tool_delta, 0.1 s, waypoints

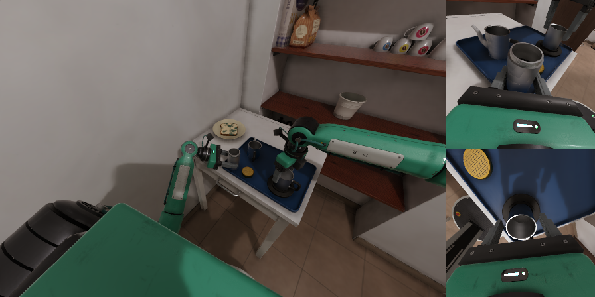R 236 476 352, 0 100 0, 83 0 56, 81. L 50 515 454, 94 34 1, 1 0 -100, 54. Base. Camera 557, 0 69 72, 100 0 0

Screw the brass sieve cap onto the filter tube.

R520489448500500481498 L500500500500500501490 B500500500
